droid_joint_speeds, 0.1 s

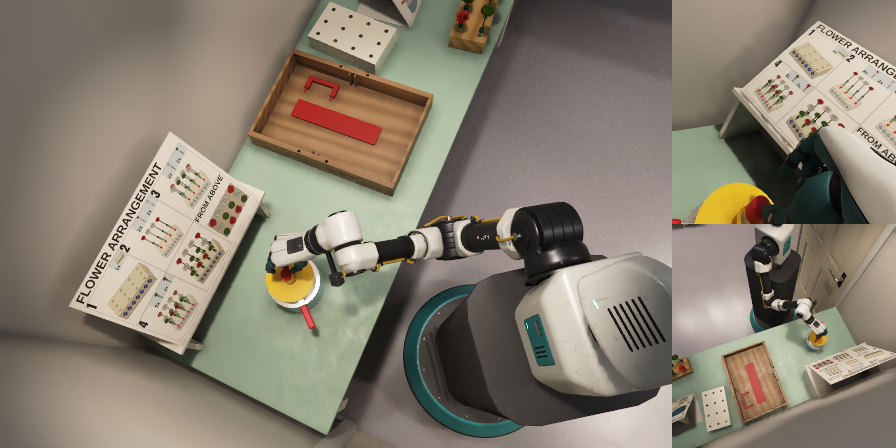R joints 15 17 117 13 -76 15, 536 -288 250, 32 8 -94, 94 -11 32, 20, tips 16 22 124, 15 72 125, 6 44 74, -9 40 66, -21 40 59. Torso joints 421. Base. Camera 346 8 1436, 3 -30 -95, -97 20 -10

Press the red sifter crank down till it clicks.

[0.00, -0.01, -0.01, -0.01, 0.02, -0.01, 0.79, 0.000, 0.000, 0.000, 0.000, 0.000, 0.000, 0.000, 0.000, 0.000, 0.000, 0.000, 0.000, 0.000, 0.000, 0.000, 0.000, 0.000, 0.000, 0.00]
